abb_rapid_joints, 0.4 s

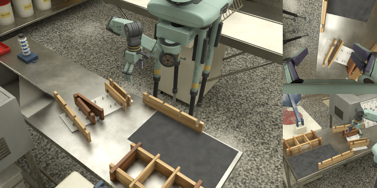R joints 70 114 -54 112 -52 107 -38, 574 -14 1067, 4 5 -100, 99 10 4, 120. Torso joints 584. Base. Camera 1500 637 1921, -63 -41 -66, -56 83 1
MoveAbsJ [69.7,114.4,-54.0,112.3,-51.9,106.5,-38.1], vmax, fine, tool0;
g_MoveTo 119.9;
Set_torso [583.6];
Set_base [0.0,0.0,0.0];

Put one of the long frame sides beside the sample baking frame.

Set_base [12.5,-12.5,2.5];
